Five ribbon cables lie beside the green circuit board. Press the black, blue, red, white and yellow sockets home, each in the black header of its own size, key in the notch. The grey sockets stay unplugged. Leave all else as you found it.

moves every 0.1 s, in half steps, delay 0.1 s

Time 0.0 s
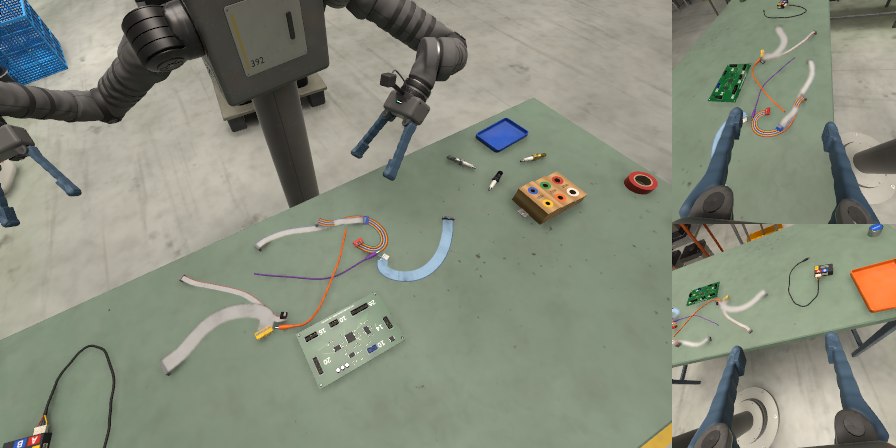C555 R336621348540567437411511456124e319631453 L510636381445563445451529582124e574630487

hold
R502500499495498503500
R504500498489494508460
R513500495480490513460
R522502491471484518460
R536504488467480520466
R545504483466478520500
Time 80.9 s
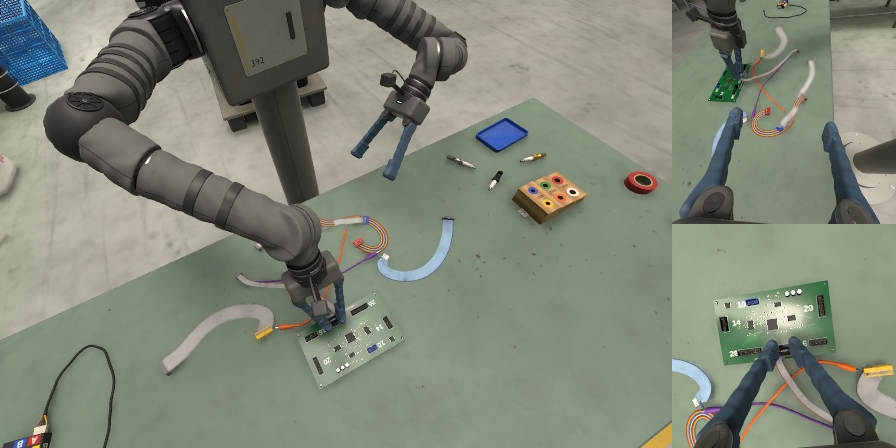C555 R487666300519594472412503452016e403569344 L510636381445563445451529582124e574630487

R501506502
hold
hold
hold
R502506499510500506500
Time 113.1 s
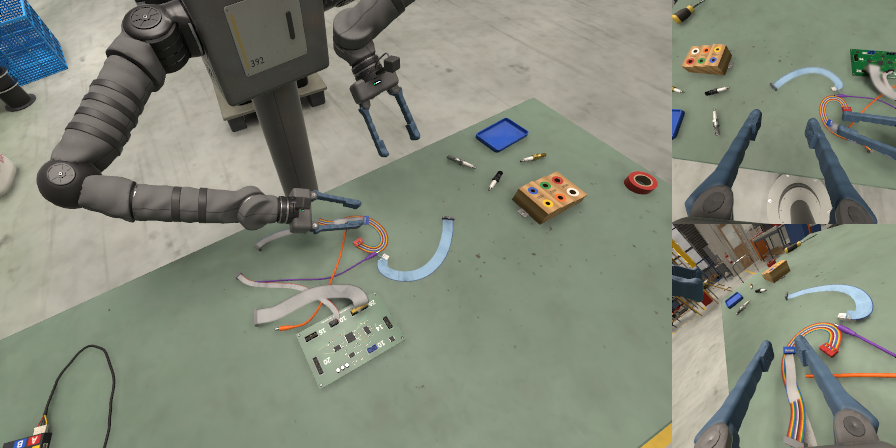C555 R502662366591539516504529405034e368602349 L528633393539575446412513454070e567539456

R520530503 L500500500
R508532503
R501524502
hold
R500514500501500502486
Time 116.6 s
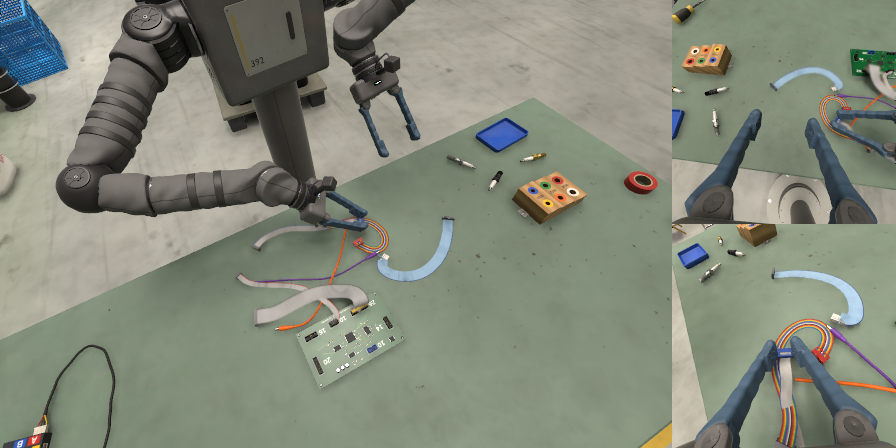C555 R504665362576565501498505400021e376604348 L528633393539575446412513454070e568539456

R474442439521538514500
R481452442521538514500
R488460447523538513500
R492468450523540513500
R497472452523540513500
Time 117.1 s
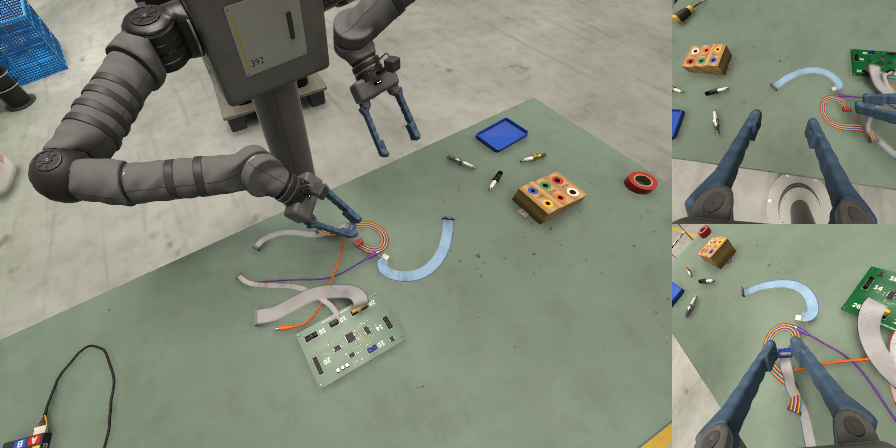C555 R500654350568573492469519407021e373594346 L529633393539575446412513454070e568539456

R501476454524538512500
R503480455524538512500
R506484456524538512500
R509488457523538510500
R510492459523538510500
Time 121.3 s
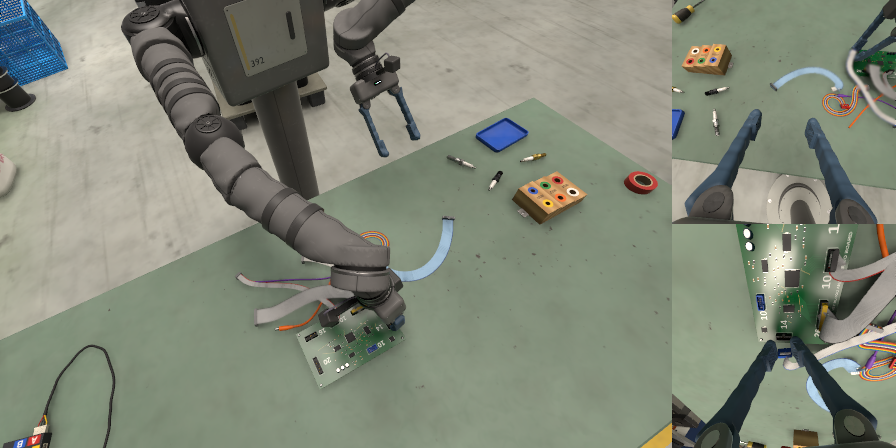C555 R517666301523597501442513581021e441591356 L528633393539575446412513454070e568539456

R493512495
R490510494
R492506493
R492504493
R492502493
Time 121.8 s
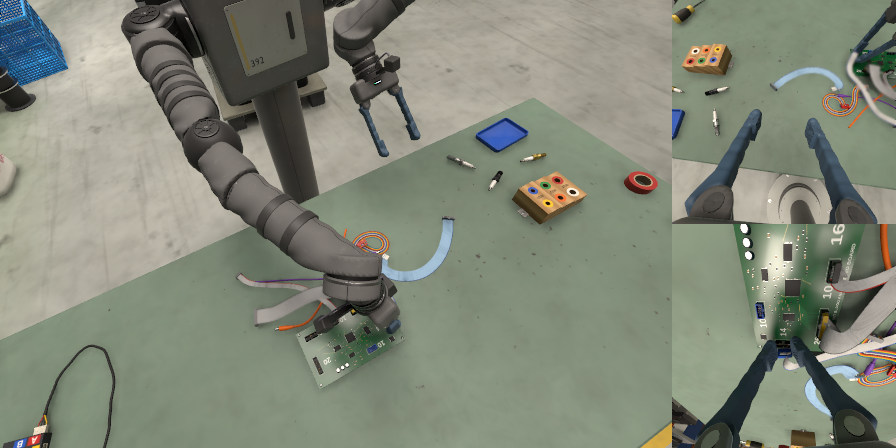C555 R515668300525597503441513580021e439593356 L528633393539575446412513454070e568539456

hold
hold
hold
hold
hold
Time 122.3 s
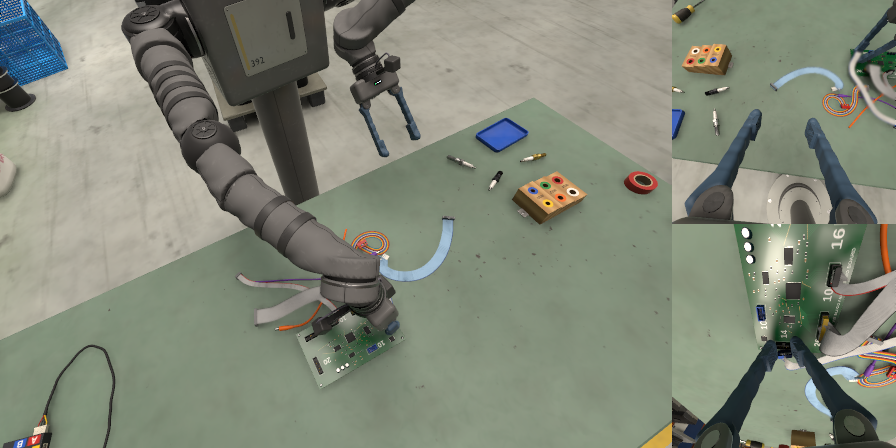C555 R514668300525597503441513580021e438593355 L529633393539575446412513454070e568539456

R498494501
R499488503499500503500
R498484501493502508500
R496484497486504516500
R494488494481504524500e523472510
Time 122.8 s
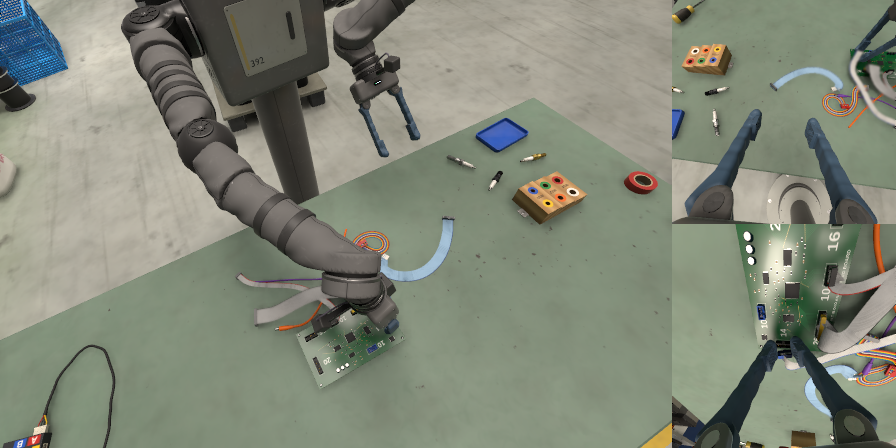C555 R514667300524597502441513580021e438591355 L528633393539575446412513454070e568539456

R492492493480506526500
R493498495481504524500
R493504495485504519500
R495508496
R500512500
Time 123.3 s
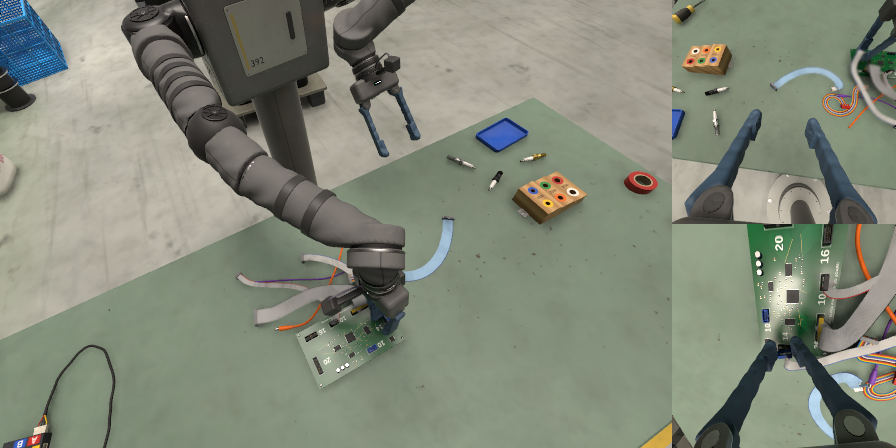C555 R512665299506599487442514580021e443588357 L528633393539575446412513454070e568539456

R504512503
R507512505
R507508505
R507508505500500500500
R505506504
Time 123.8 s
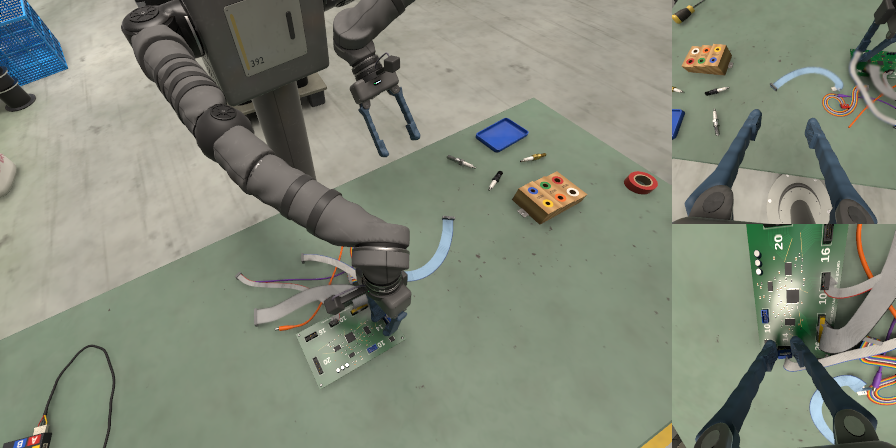C555 R513667299505599486442514580021e445589359 L528633393539575446412513454070e568539456

hold
hold
R501508502506498494500
R498510501512496489500
R497512499516496487500
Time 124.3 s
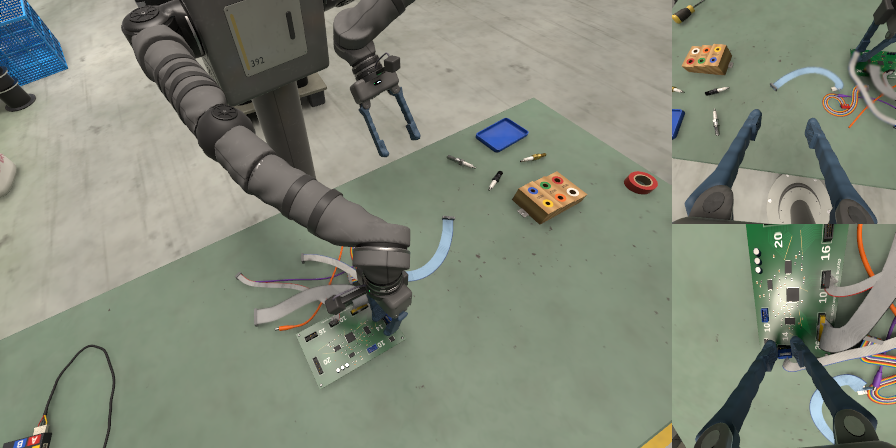C555 R513667299506599488442514580021e446589360 L529633393539575446412513454070e568539456

R495512498513498491500
hold
R496510500504498498500
hold
hold
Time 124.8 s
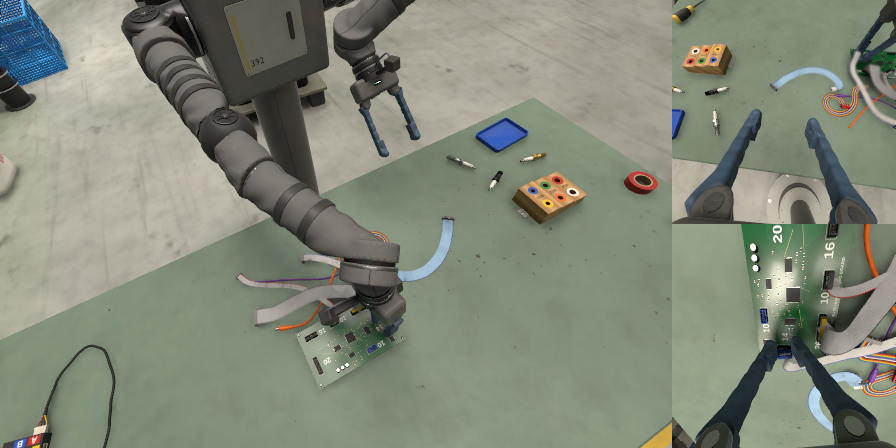C555 R513667299513599495442512580021e446591360 L529633393539575446412513454070e568539456

hold
R496510500503504496500
R496510500505508493500
R496512500
R496514500503504496500
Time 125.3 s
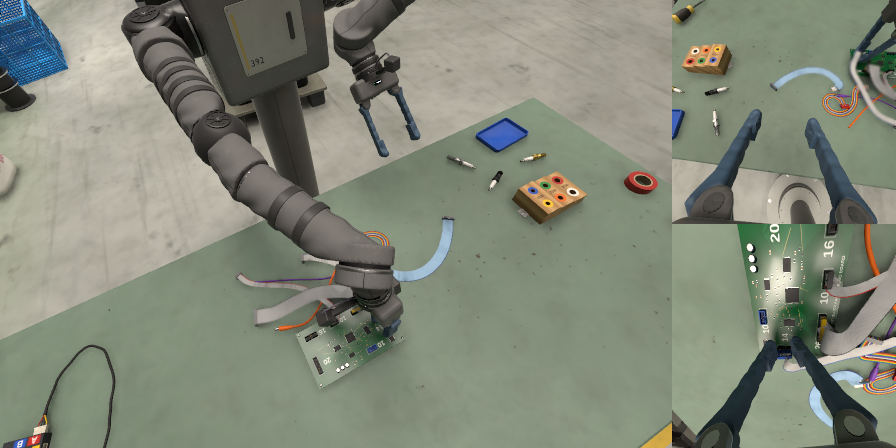C555 R513668299516599496444512582021e443591358 L528633393539575446412513454070e568539456

hold
hold
hold
R498506501500500500500
R499500503500500500510
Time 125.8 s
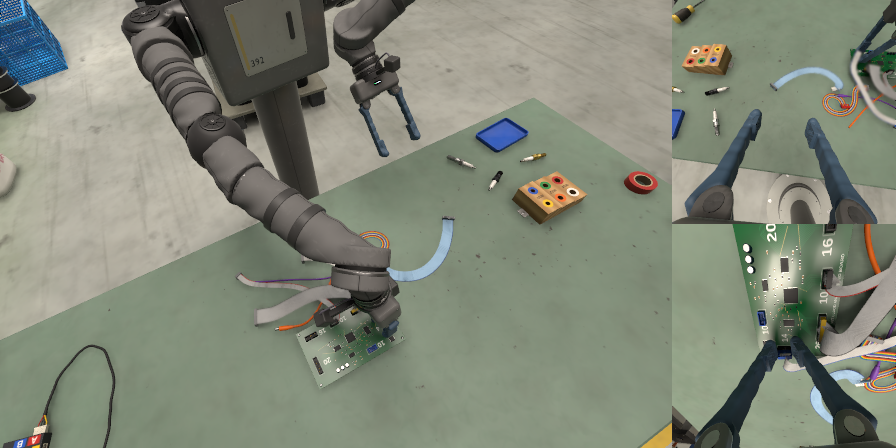C555 R513668299517599497445512583021e441591357 L529633393539575446412513454070e568539456

hold
hold
hold
hold
hold
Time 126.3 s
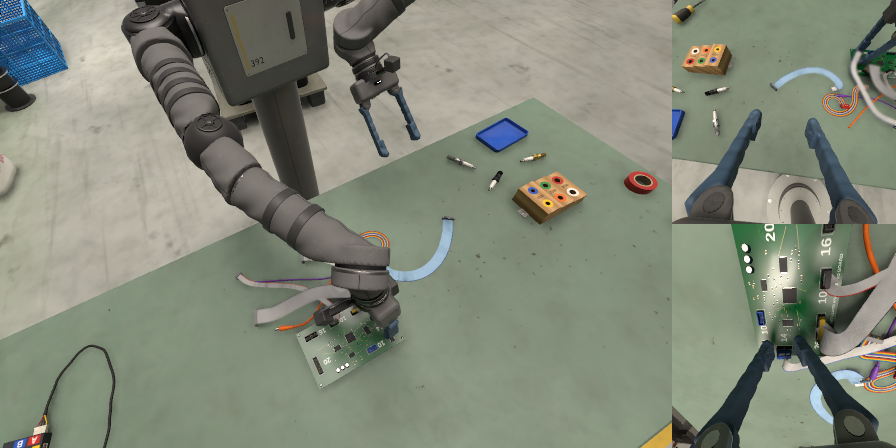C555 R513668299517599496445512583032e440591356 L529633393539575446412513454070e568539456

R500496500
R500478500
R500462500
R500464500
R503480501
R515494503499500498500
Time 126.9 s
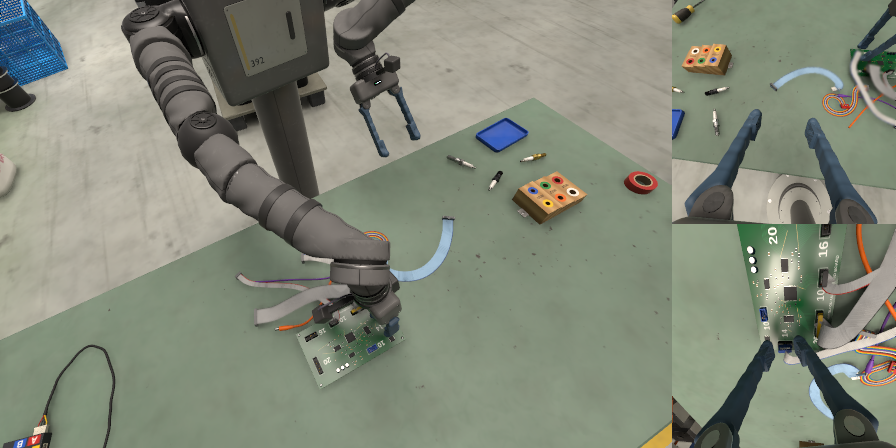C555 R513664299517598496445512583031e439588355 L529633393539575446412513454070e568539456

R529500507496500497500
R529500507
R518500504496500497500
hold
hold
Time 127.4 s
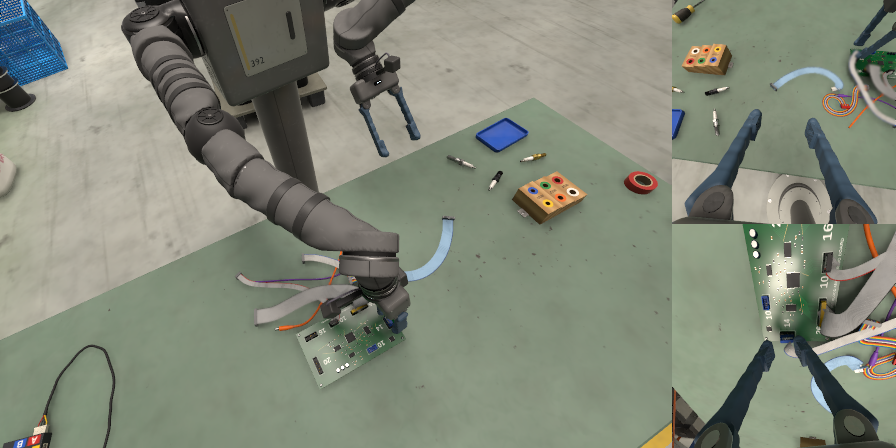C555 R517663300518598495445514583031e442588357 L529633393539575446412513454070e568539456

R500500500
hold
hold
hold
R503500501500500500468
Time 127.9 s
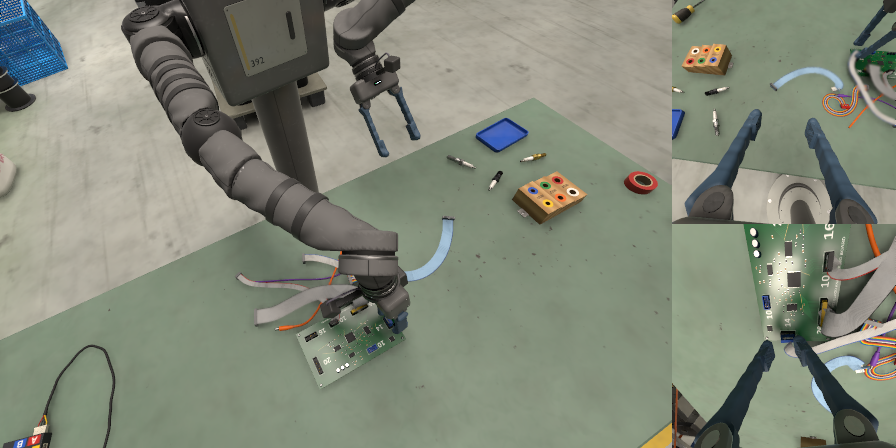C555 R517663300519598494446515583031e441588356 L529633393539575446412513454070e568539456

R504502503
R504510503
R501520502
R499526498
R497530495
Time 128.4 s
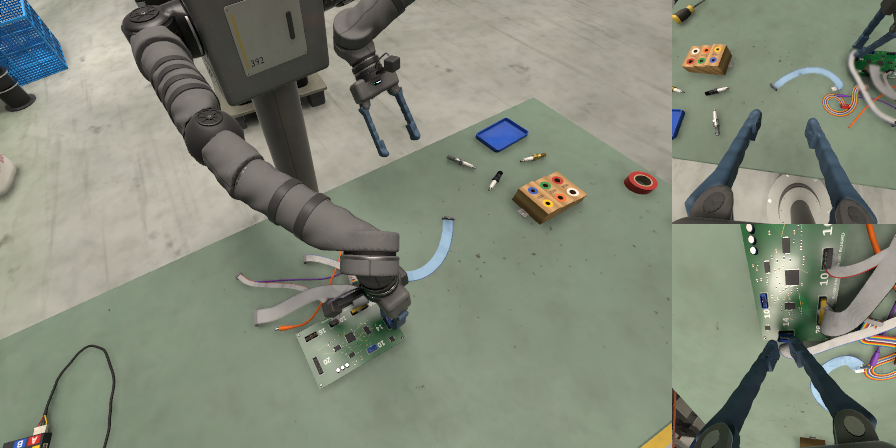C555 R517664301518598495446514583005e442589357 L528633393539575446412513454070e568539456

R500536496
R496540497
R499544498
R499546498
hold
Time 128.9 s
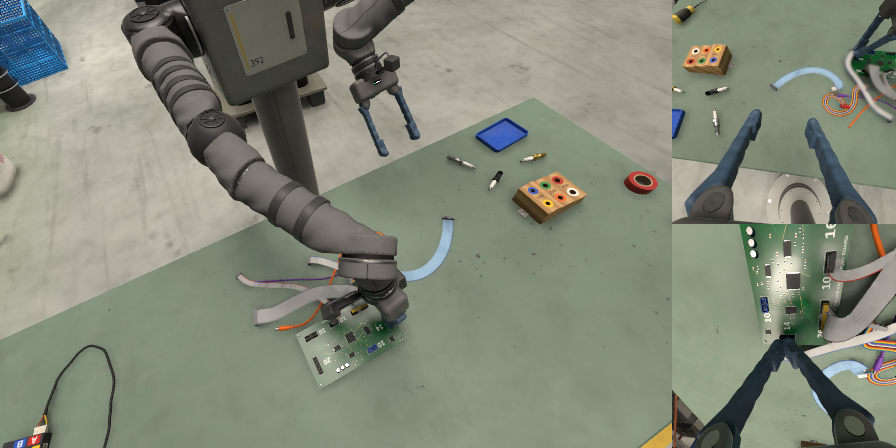C555 R517666300519598494446515583000e442590357 L528633393539575446412513454070e568539456

hold
hold
R501510502
R499488503502500499500e487482489
R498472505503508501500
R496458509504518503540
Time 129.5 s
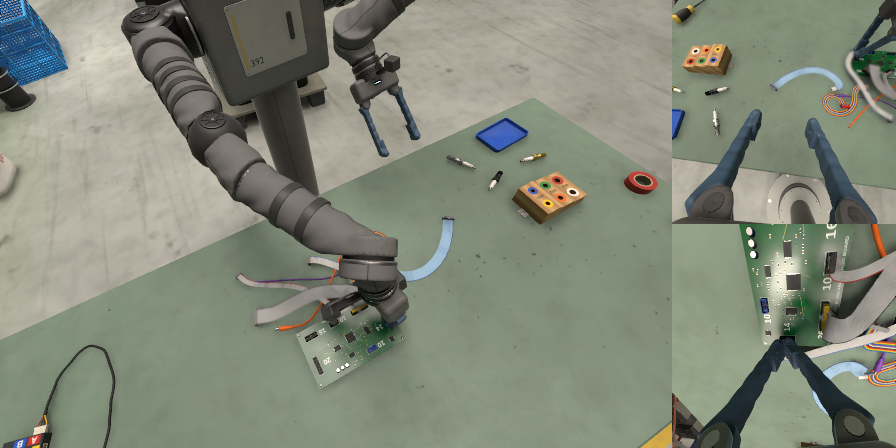C555 R517666300518598494446515583000e442590357 L529633393539575446412513454070e568539456

R495450516506530506540
R493444526508538507540
R495438537508542507540
R491446543510544506540
R486466546511546508527
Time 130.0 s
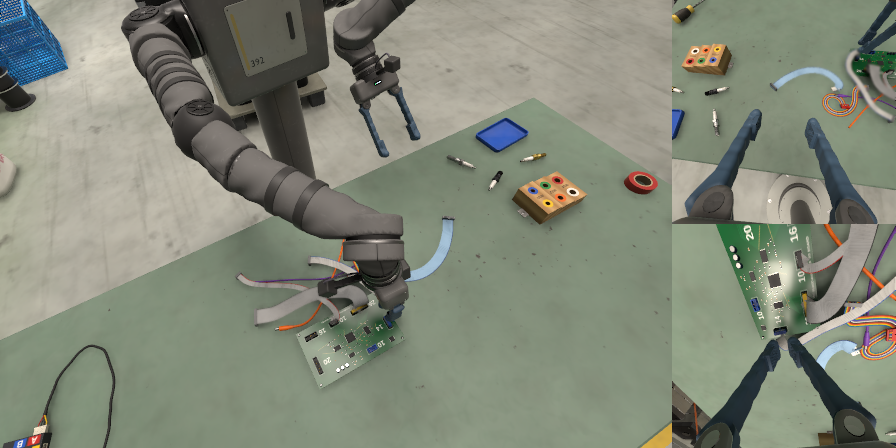C555 R516658303514599495461510591013e439582355 L529633393539575446412513454070e568539456

R484470551510546506500
R484474556510546506500
R483476554509544504500
R484482556509544504500e478460493
R483484559509544504500
